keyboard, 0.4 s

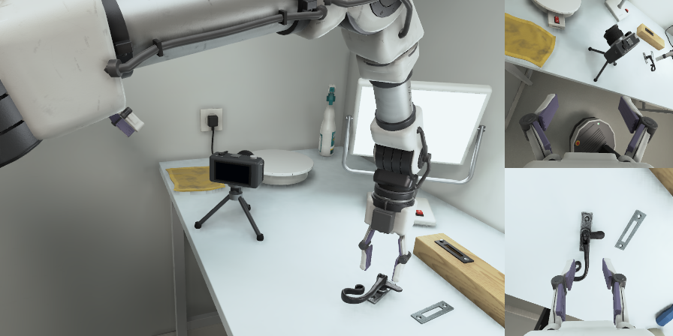R 244 415 631, 0 100 0, 81 0 -59, 46. L -275 268 964, 68 73 5, 46 -36 -81, 96. Camera 495, 1 35 94, 100 -3 0

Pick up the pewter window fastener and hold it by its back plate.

R> f32 w5 x16
